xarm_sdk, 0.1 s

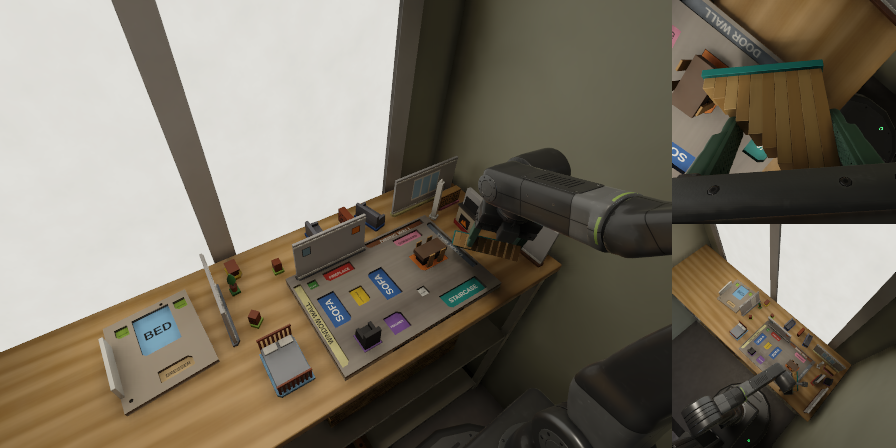R 395 -170 136, 15 -8 -99, -76 -65 -6, 76. Base. Camera 130 400 731, 60 -38 -70, -55 -84 -2
arm.set_servo_cartesian([395.3, -169.8, 136.0, -176.3, -9.2, -50.1])
arm.set_gripper_position(590)
base.move(0.0, 0.0, 0.0)

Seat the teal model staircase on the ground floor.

arm.set_servo_cartesian([394.2, -159.3, 135.9, -177.2, 1.2, -39.6])
arm.set_gripper_position(507)
base.move(0.0, 0.1, 0.0)
